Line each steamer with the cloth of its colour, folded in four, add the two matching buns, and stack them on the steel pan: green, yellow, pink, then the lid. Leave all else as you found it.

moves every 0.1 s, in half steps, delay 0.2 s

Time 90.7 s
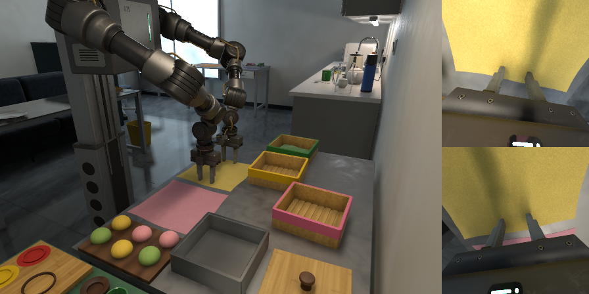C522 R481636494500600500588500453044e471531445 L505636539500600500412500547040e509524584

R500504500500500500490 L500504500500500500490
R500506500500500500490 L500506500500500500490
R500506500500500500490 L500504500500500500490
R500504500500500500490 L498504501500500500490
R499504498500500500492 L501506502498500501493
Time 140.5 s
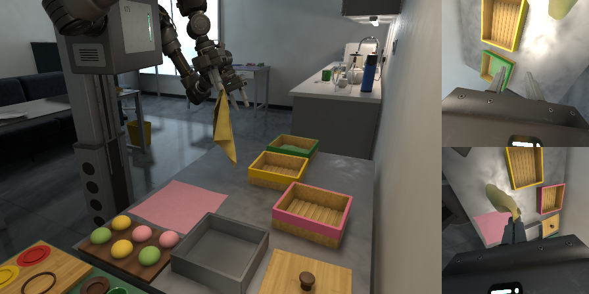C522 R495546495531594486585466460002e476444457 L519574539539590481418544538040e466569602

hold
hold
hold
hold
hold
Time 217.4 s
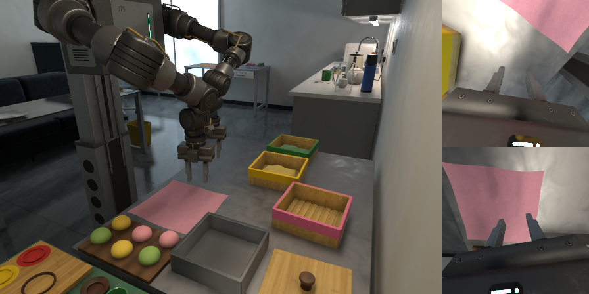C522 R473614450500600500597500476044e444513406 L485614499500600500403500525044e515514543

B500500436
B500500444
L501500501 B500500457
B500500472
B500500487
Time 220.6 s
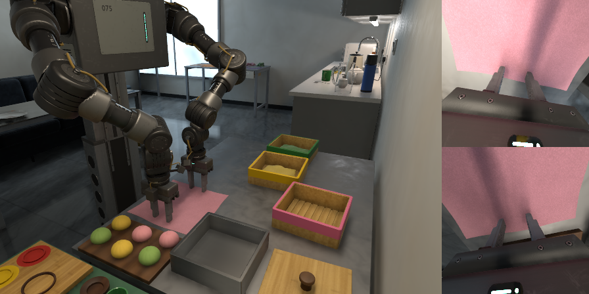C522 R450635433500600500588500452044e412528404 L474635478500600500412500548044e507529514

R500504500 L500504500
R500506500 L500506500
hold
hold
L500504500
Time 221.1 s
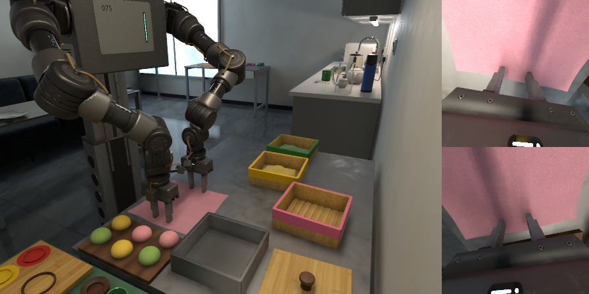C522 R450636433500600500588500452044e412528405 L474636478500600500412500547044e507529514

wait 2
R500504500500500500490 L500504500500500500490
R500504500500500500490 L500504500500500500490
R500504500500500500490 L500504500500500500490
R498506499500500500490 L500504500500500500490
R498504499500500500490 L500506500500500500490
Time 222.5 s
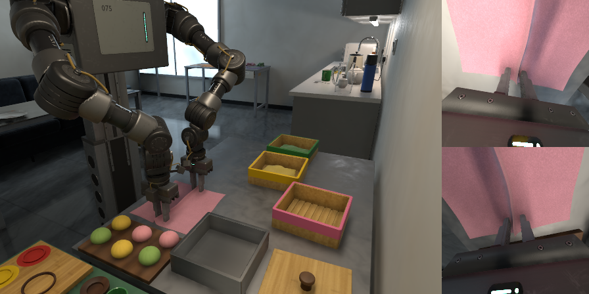C522 R450636434500600499588500452021e412529405 L474636478500600500412500547021e507529514

R498504499500500500494 L502504501500500500494
R498506499502500501495 L502504501500500500494
R498506499502500501495
hold
R501504498
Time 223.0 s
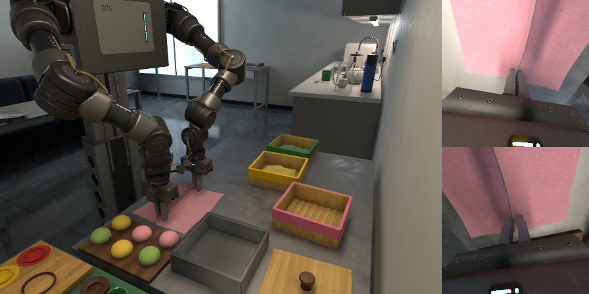C522 R450636434500600500588500452003e412529405 L474636478500600500412500547002e507529514

L500506500
hold
hold
R500506500 L502504501
hold
hold
L500506500
R500504500
hold
hold
R500506497 L502504501
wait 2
R500504500
L500506500
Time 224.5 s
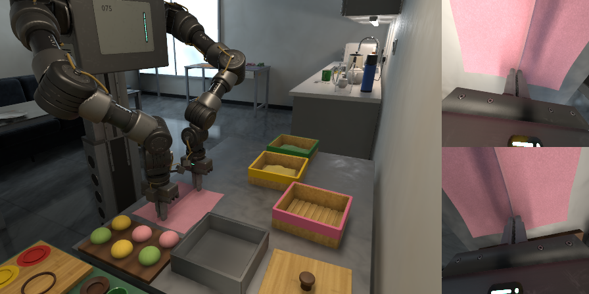C522 R450636434500600500588500452003e412529405 L474636478501600500412501547002e507529514

hold
R501506498
L502504501
hold
hold
R498504499 L501506498
hold
hold
R501506498 L500504500
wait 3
L502506501
R498504499
hold
R501506498500500500495 L500504500
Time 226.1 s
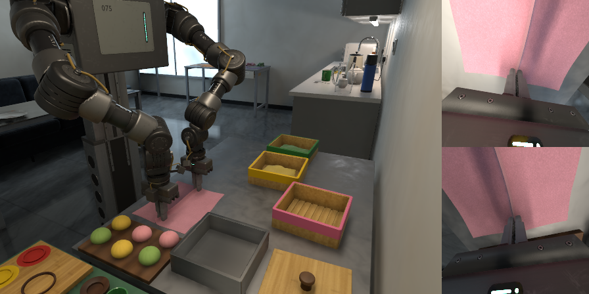C522 R450636434500600500588500452002e412529405 L474636478501600500412500547002e507529514

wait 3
R498504499 L500506500
hold
hold
R500506500 L502504501
hold
hold
L500506500
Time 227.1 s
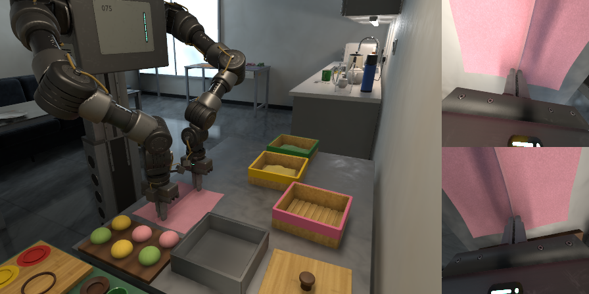C522 R450636434500600500588500452002e412529405 L474636478501600500412501547002e507529514

hold
hold
R498504499
L500504500
hold
R500506500
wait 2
R498500499 L501498498
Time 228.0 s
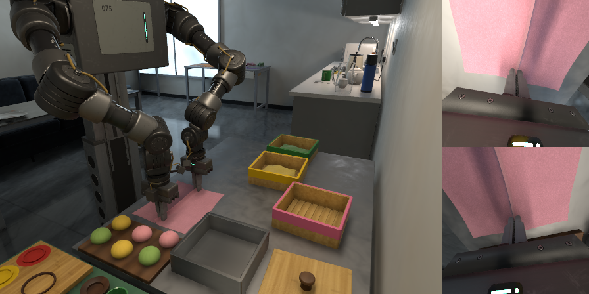C522 R450636434500600500588500452002e412529405 L474636478501600500412501547002e507529514

R500492497 L503490500
R501476498 L503476500
R503460500 L503462500
R503452500 L503454500502502501500
R505450496500500500500 L505450496
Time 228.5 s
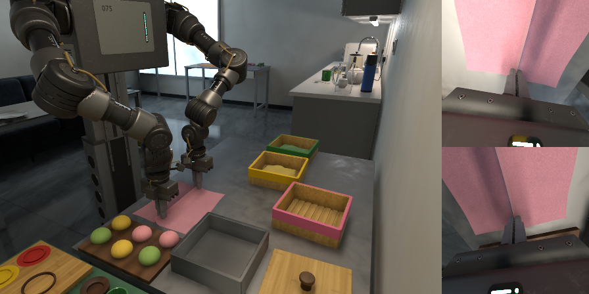C522 R450631433500600500588500452002e411526403 L475631478500600500412500547002e509527514

R508450496 L508450496
R512452497 L512452497
R520454497 L520454497499500502500e520464503
R530454497500500500500 L530454497e524458505
R537456497 L538456499500500500500
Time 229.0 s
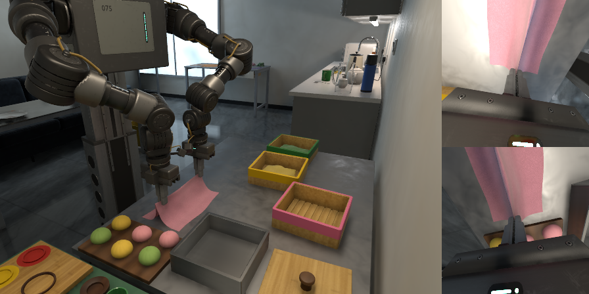C522 R453618432500600500588500452002e413518399 L477618477500600500412500548002e514518515

R542460497 L542460497
R545468496 L544468495
R546474495 L546474492
R546482489e528480516 L547482490
R547484487e531478518 L547484487
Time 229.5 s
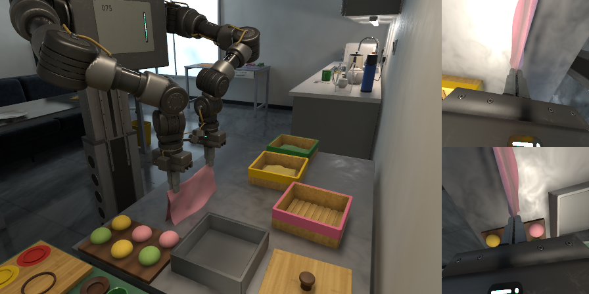C522 R464609431500600500588500452002e419511402 L488608476500600500412500548002e520509518

R545490486 L544490488
R542492487 L541492485
R530496490 L530496490
R518498493 L518498493
R507500498 L508500499
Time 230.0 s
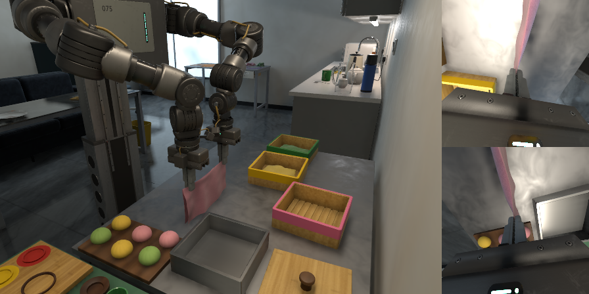C522 R475606428500600500588500452002e426508407 L499606472499600500412499548002e522505520

hold
hold
hold
hold
hold
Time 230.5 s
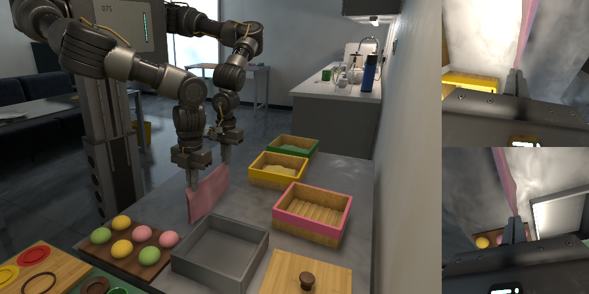C522 R476606428500600500588500452002e427508407 L501606472500600500412500548002e522505520

hold
hold
hold
hold
hold
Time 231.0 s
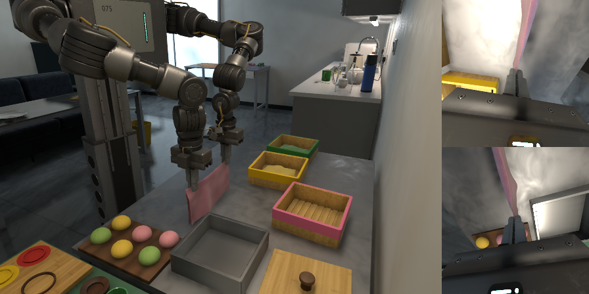C522 R476606428500600500588500452002e427508407 L501606472500600500412500548002e522505520

hold
R496502502500500497500 L494502501
R491504506498500496500 L489506504498500496500
R480508510496500495500 L480510510496500492500
R474512515496500492500 L474514515494500491500
R470516517496500489500 L470516517494500491500
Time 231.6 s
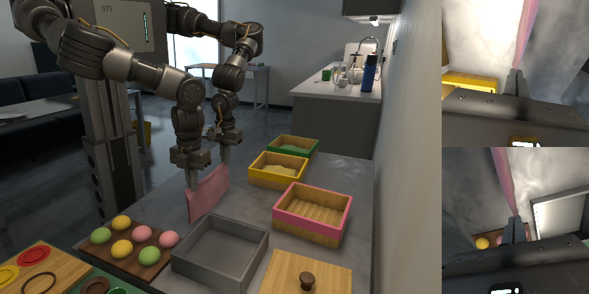C522 R475607429502600499588498452002e425509406 L499607473502600499412502548002e522506520

R470518517494500488500 L468518516494498488500
R467520518493500490500 L467520518494500488500e487514488
R468520516494500491500 L468520516494500488500e485516486
R470520517496500489500 L468520516496500489500
R470522517494500488500 L468522519496500489500
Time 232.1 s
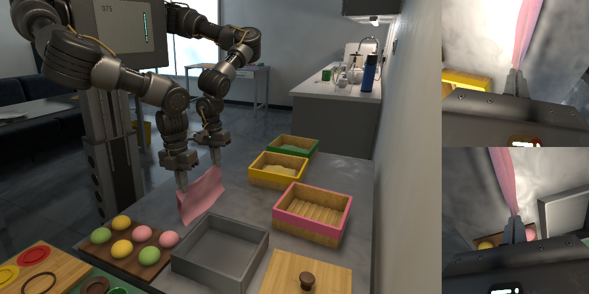C522 R467611433512599494587487453002e418514402 L491611477511599494413513548002e519511518

R470522517493500490500 L470522517493500490500
R470524517493500490500 L471522516493500490500
R471524516494500488500 L471524518494500488500
R471524516496500489500 L471524516494500488500
R471526516494500488500 L471526516494500488500
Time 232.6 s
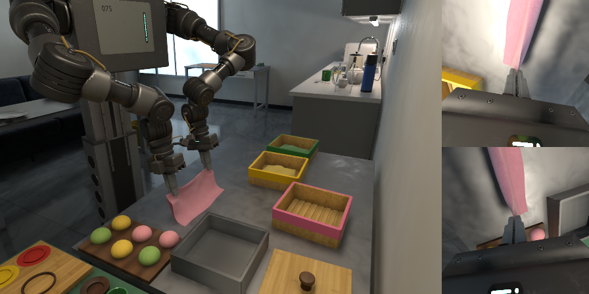C522 R459617438521597488585476454002e412521400 L483617481521597488415524546002e513519515

R471526516493500490500 L472526514496500489500
R472526514493500490500e480526503 L474526515496500489500
R474526515494498488500e479524502 L472526517493500490500
R474526515494498488500 L474526515494500488500
R474526515494500488500 L474526515494500488500
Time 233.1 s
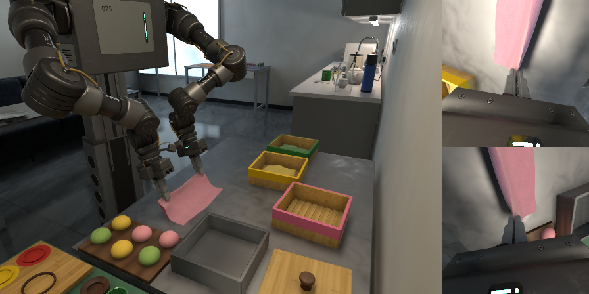C522 R451624441531594483582465455002e406528401 L475624485531594483418535545002e504528511

R474526515494500488500 L472524514494500488500
R476524512494500488500 L475524514494500488500
R482516511496500492500 L483518510494500491500
R488510506498500493500e492508501 L488510506496500495500e473514492
R495504504 L495504504
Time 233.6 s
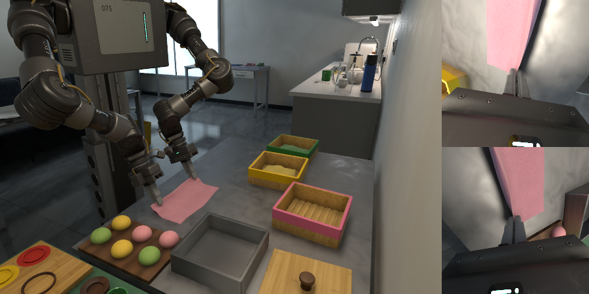C522 R445631445540589478578454458002e402534402 L469631489541589478422546543002e492538508

hold
hold
hold
R502500501500500500520 L500500500500500500520
hold
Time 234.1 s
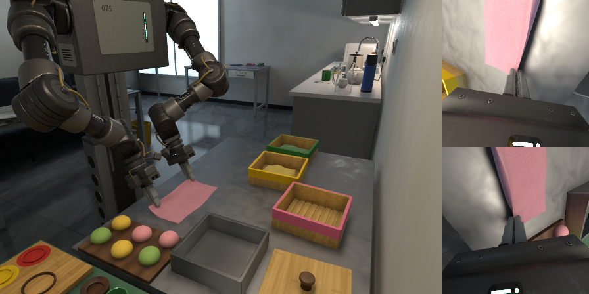C522 R444632446542588477577452458002e401535402 L468632490542588477423548542002e490539507

hold
hold
hold
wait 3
R492488504502500504500 L494488505500500503500
R484476508504500508500 L486476509504500505500e502480484
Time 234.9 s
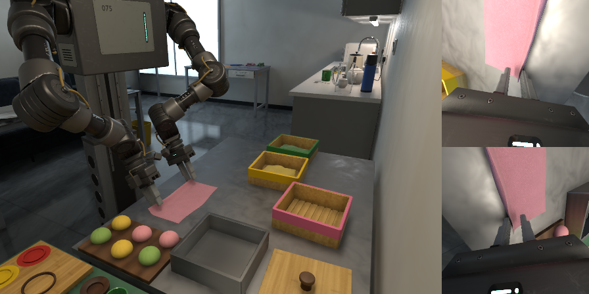C522 R444632446542588477577452458022e401535402 L468632490542588477423548542022e490539507

R476466512506504512500 L480464513507502510500e506460475
R478462513509508512500 L479460512510508513500e513448472
R488468509511518506500 L486470502512520511500e522454484
R501480506513530500500 L497482490511530506500e526464495
R510490507514534495500 L506490479510534503500
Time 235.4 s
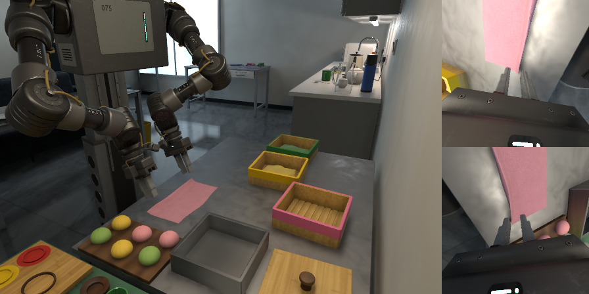C522 R439623448535592482577461450022e396538401 L463624492533592480423538551022e493529502

R513492512512534494500 L508492473510536503500e536478512
R514492515510534493500 L508494466509536504500e538480516
R515492516510534493500 L510494463509536504500e535476513
R517494518512534494500 L513494462510536503500e529482514
R518496519513534492500e522510521 L511496461510538503500e524480511
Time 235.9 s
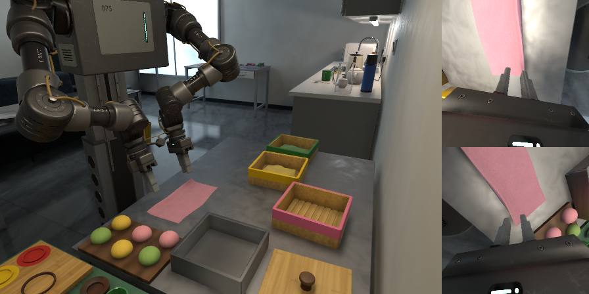C522 R442621452534592481555465425022e397543406 L465622484524595480443530576022e501523505

R516498519513534492500e530500517 L513498460509538504500e519474502
R516498519513534492500e535492516 L513496460509536504500
R515500516512534494500e534490515 L511498466510536503500
R516500515512534494500e531492515 L509500467510536503500
R512500514512534494500e519502514 L508500469509536504500e504488498
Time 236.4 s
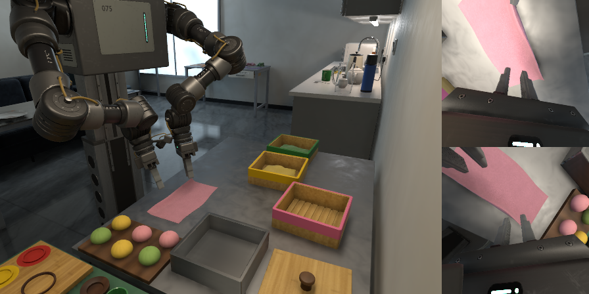C522 R447620456534592482526472408022e404543410 L468621474515597483471521593022e505516505

R512500514512534494500e508510516 L507502470509536504500e508502506
R514502515513534492500e502516517 L509504472508536503500e500502503
R514504515513532492500 L509504472509536502500e495496494
R512504514512532494500 L510504470510536503500e486488482
R512504514512534494500 L510504470510536503500e485496486
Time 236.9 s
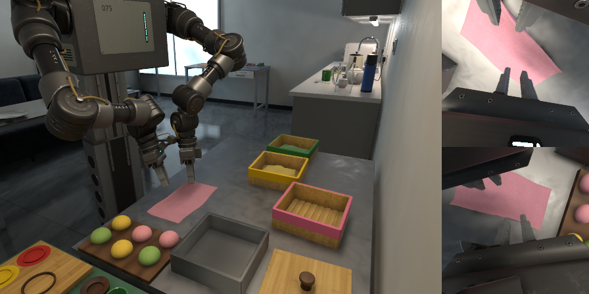C522 R450621460534592482495483402022e407545415 L471622466507599488503512599022e505515504

R512506514513534492500 L510506470510538503500e486508492
R514506515512534491500 L509508472509536504500e483514492
R512510514510532493500 L510510473508534503500e480516490
R513508512510530493500 L509508474509532502500e476516489
R507506510508522496500 L506506482507524500500e477514490
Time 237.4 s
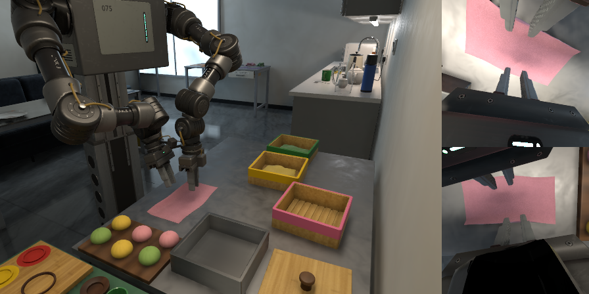C522 R454623464534592482464495407022e406550420 L474624458501600496536503593022e500516501

R505502506507514498500 L502504487504516501500e485512496
R502502504 Le494504498
L501500498500502500500
hold
L502500501
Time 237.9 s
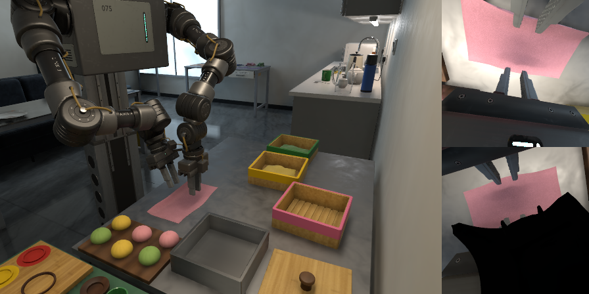C522 R455624466534592482453500412022e405552421 L474625455500600500548500588022e497519499

hold
hold
R500504500500502500536 L500504500500500500535
R501508498 L500510500
R503516500 L500518500
R501522498498498499500 L503522500
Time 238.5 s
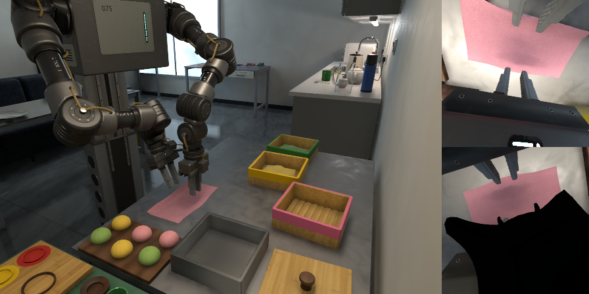C522 R455625466534592482452500412039e405552421 L475626455500600500548500588028e496519499

R500526500 L503526500
R501528498 L503526500500498500500
R503526500 L503528500e485528506
R502524497 L504526498e487530508
R501518498 L503520500
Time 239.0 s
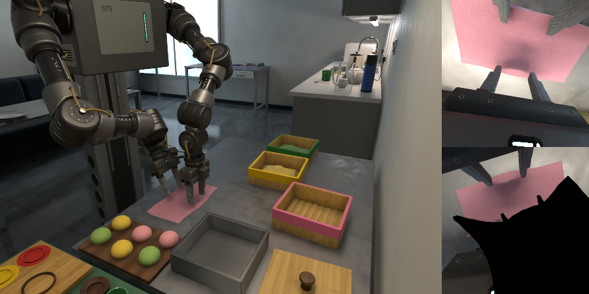C522 R456631465534592481453500412058e404552420 L475632455500600500547500588057e493525500

R501512498 L500512500
hold
hold
hold
hold
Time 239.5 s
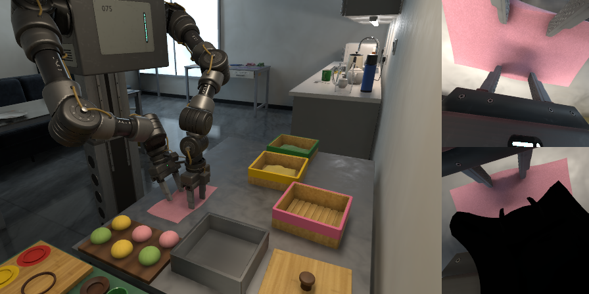C522 R456634465534592481453500412058e405551420 L476635455500600500547500588057e491528500

R500504500 L501504498
L500506500
hold
R500502500 L502506501
R500504500
hold
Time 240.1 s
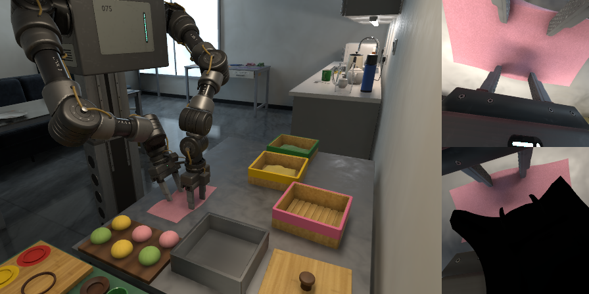C522 R456635465534592481453500412058e405551420 L476636455500600500547500588057e491528500

R500504500
L500504500
R500504500
hold
hold
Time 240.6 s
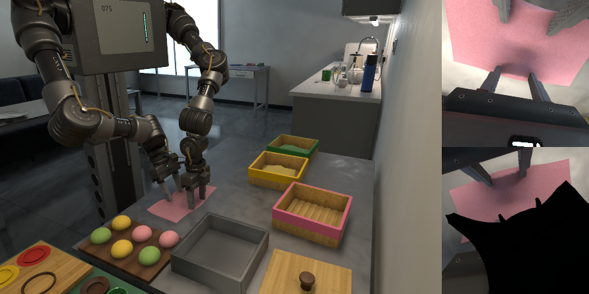C522 R456635465535592481453500412058e405551419 L476636455500600500547500588057e491528500

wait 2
R500504500500500500490 L502504501500500500490
R500504500500500500490 L502504501500500500490
R500504500500498500490 L502506501500500500490
R500504500500498500490
L500504500500500500490
R498506499 L500504500500500500490
hold
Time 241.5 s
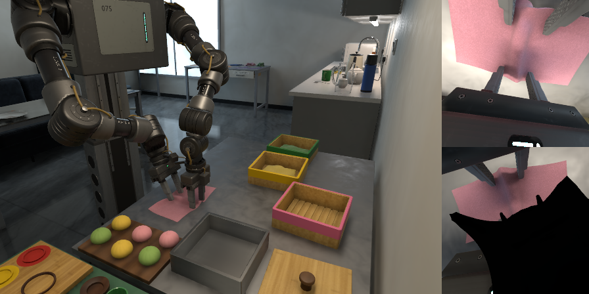C522 R456635465535592481453500412039e405551419 L476636455500600500547500588041e491528500

hold
L502506501
hold
L502506501500500500503
hold
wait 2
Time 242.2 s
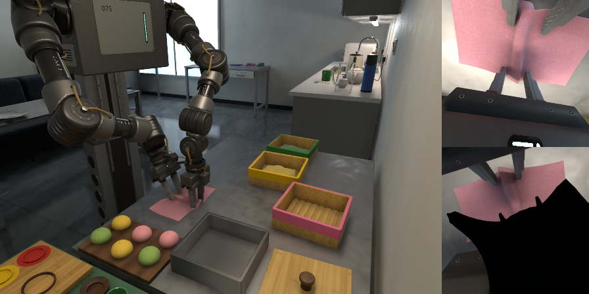C522 R456635465536592481453500412039e405551419 L476636455500600500547500588040e491528500

hold
R498506499500500503490 L503506500500500500490
R498506499500500503490 L503504500500500500490
R498506499500500500490 L502506501500500500490
R498506499500500500490
L502504501500500500490
R499506502500500503497
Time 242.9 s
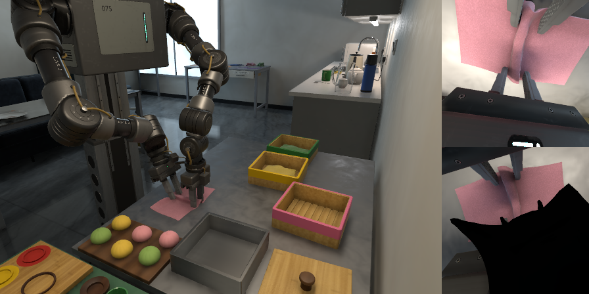C522 R456635465535592481453500412028e405551419 L476636455500600500547500588031e491528500

L501506498
L501506498500498500492
R498504499500500500500
R498506499 L502504501
hold
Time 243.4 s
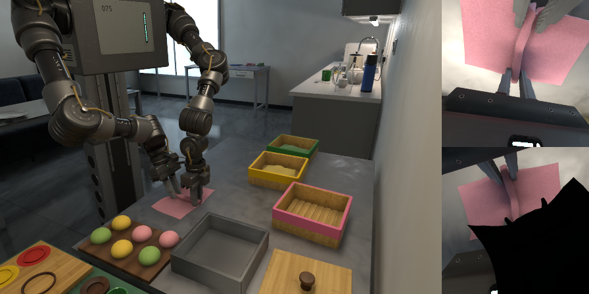C522 R456635465535592481453500412019e405551419 L475636455500600500546500589018e491528500

hold
R498506499500500500490 L502504501500500500491
R498506499500500500490 L503504500500500500491
R498506499500500503491 L503506500500500500494
R499506502500500503494 L503506500500500500494
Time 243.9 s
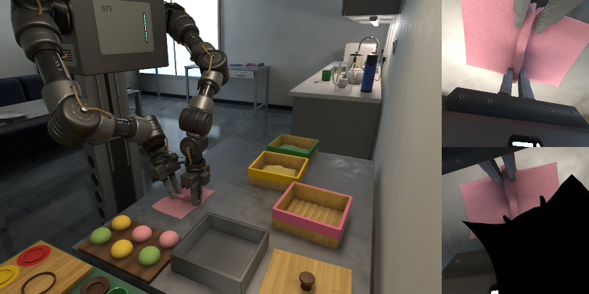C522 R456635465536592481453500412012e404551419 L475636455500600500546500589013e491528500

R499504502500500500494 L503506500500500500494
R498506499500500500494 L503504500
R498506499500500503495
R497506500500500503495
R497506500502500501495 L503506500
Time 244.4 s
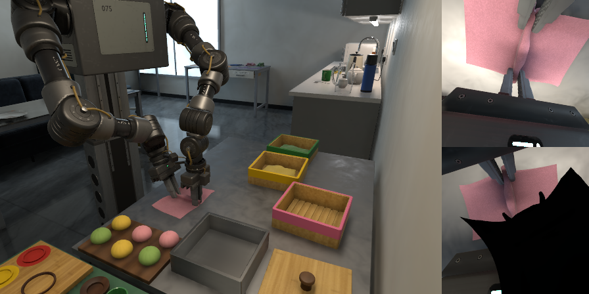C522 R456635465535592481453500412010e404551419 L475636455499600500547500589012e491528500

hold
hold
hold
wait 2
R497504500499500502540 L503504500500500497540
R497504500499500502540 L503504500500500497540
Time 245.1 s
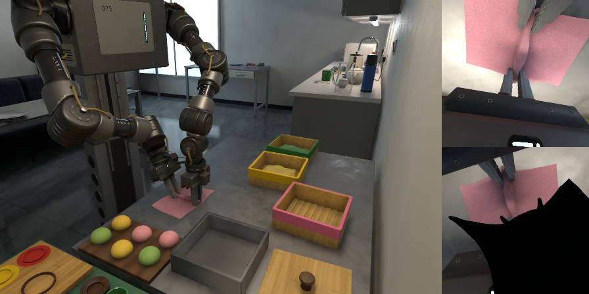C522 R456635465535592482453500412010e404551419 L475636455499600500547500589012e491528500

R499504502502498501540 L503504500500500500540
R500504500502500501536 L502502501500500500534
hold
hold
hold
